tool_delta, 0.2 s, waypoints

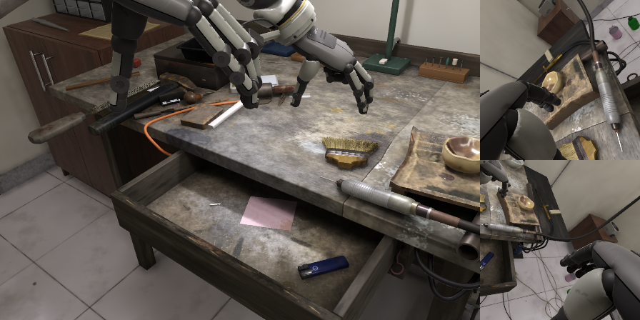R -54 126 287, 0 100 0, 99 0 11, 81, tips 13 -10 103, 18 89 104, 3 90 105, -11 90 102, -24 88 86. L 114 269 542, 5 99 16, -96 0 28, 81, tips 13 10 103, 20 -89 104, 5 -90 105, -8 -34 55, -18 -33 50. Camera 1213, -4 55 83, 100 7 0

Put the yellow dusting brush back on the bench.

done
